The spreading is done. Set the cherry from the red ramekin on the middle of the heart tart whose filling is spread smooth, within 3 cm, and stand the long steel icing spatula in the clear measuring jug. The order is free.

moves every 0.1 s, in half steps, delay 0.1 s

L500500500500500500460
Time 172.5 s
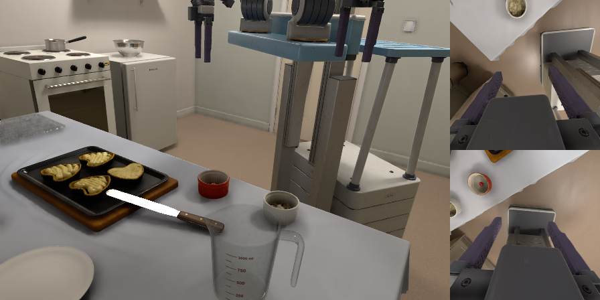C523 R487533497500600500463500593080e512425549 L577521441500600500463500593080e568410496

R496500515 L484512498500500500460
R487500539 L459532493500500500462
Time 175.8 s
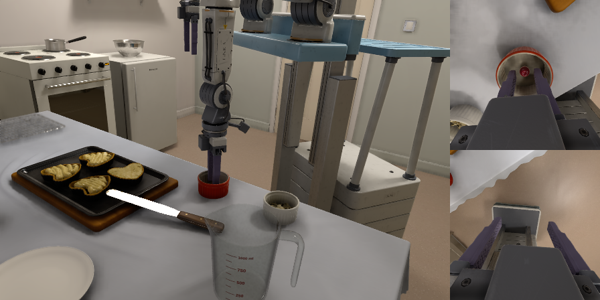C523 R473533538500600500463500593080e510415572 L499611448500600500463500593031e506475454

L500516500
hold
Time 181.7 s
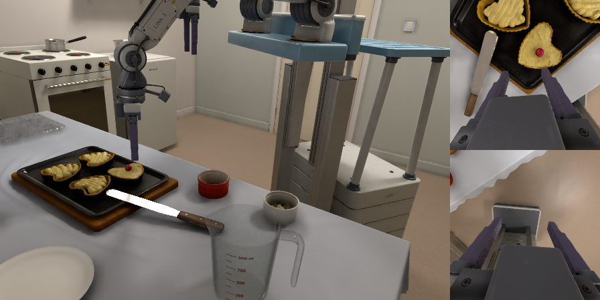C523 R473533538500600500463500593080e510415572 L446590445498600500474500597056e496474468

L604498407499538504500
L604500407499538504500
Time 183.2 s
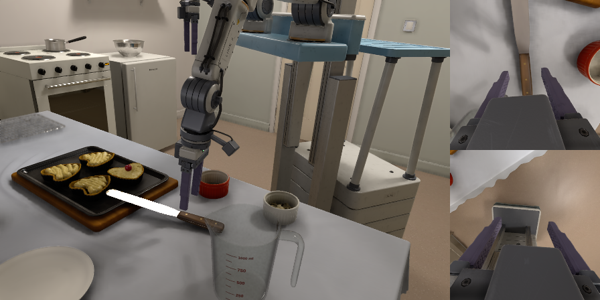C523 R473533538500600500463500593080e510415572 L487601409491600503529500596056e518478441

L500538500
L502560501500502500500
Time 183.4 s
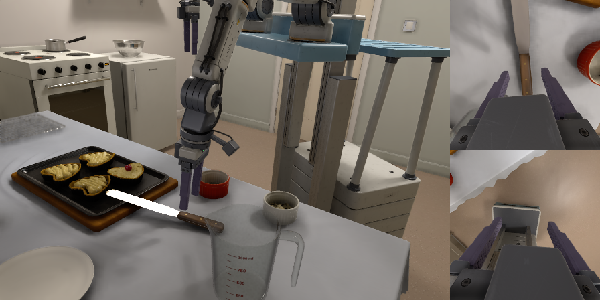C523 R473533538500600500463500593080e510415572 L487601409491600503529500596056e518479441

L502570501
L502564501
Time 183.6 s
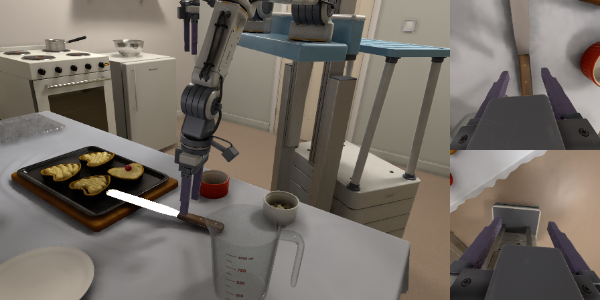C523 R473533538500600500463500593080e510415572 L487605409491600503529499596056e518483441

L502550501
L500534500
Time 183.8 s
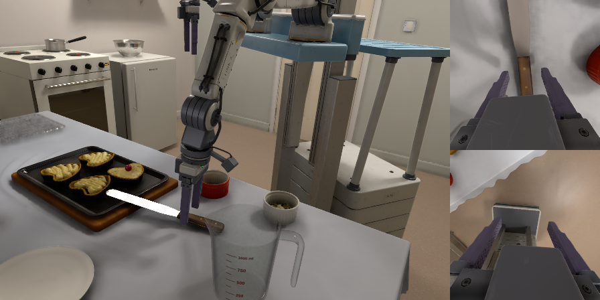C523 R473533538500600500463500593080e510415572 L487612409491600503529499596056e518488441

hold
hold
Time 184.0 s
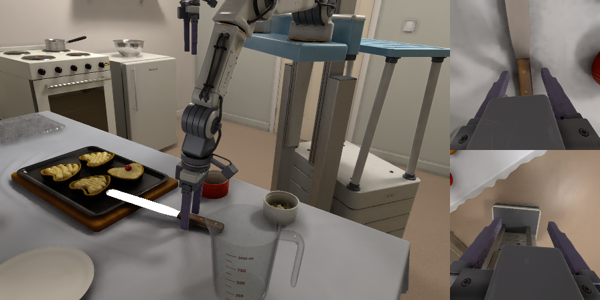C523 R473533538500600500463500593080e510415572 L487615409491600503529499596056e518492440

hold
L500500500499500502460
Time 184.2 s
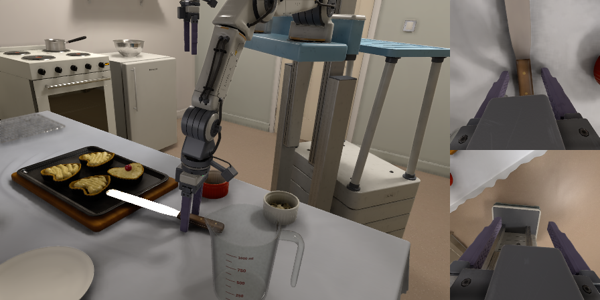C523 R473533538500600500463500593080e510415572 L487616409491600503529500596056e518493440

L500500500499500502460
L500500500500500500460
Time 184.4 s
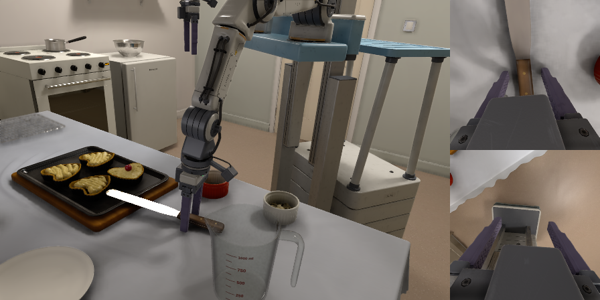C523 R473533538500600500463500593080e510415572 L487616409491600503529500596044e518492440

L500500500500500500490
L500500500500500500490
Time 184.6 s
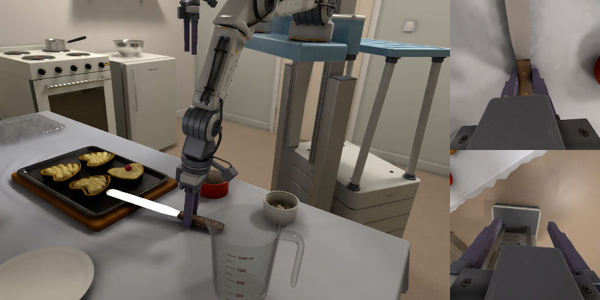C523 R473533538500600500463500593080e510415572 L487616409490599503529500596023e518492440

L502500501500500500490
hold
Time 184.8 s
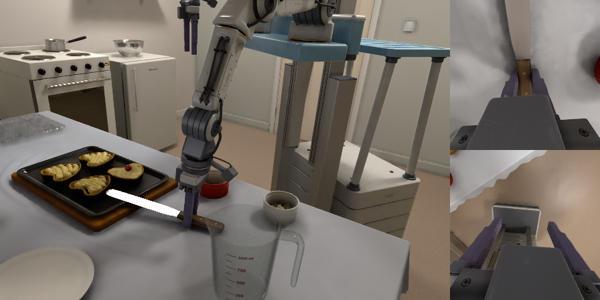C523 R473533538500600500463500593080e510415572 L487616409490599503529500596023e518492440

hold
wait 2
L500468497498500499500
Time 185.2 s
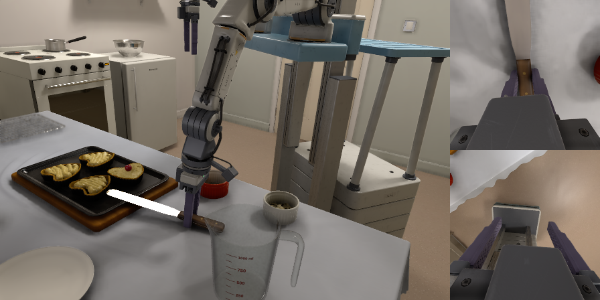C523 R473533538500600500463500593080e510415572 L487616409490599503529500596023e518492440

L499436494497502495500
L502398484495504491500
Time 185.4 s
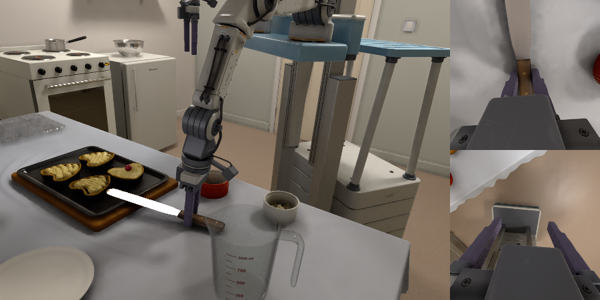C523 R473533538500600500463500593080e510415572 L487616409491600503529500596023e518492440

L509378479493506487500
L519368466490508484500
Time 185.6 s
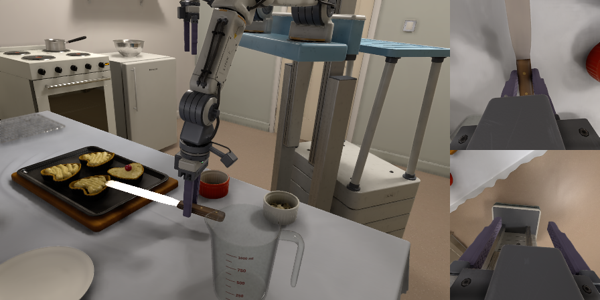C523 R473533538500600500463500593080e510415572 L487606407493600501531501595023e517485441

L528366458489510481500
L538372449488510480500
